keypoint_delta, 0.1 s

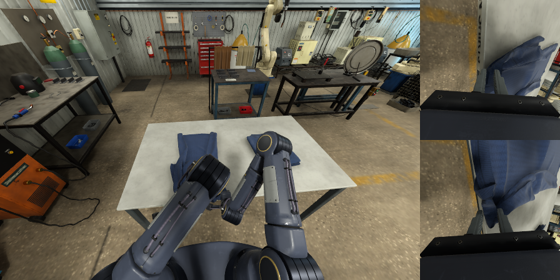R 73 772 355, -7 76 64, -8 -65 76, 30. L -165 773 330, -7 77 64, -8 -64 76, 15. Base. Camera 1607, 0 68 73, 100 0 0

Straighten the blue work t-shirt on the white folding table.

R500500498501503497500497504 L500500497498491512500510489 B500500500
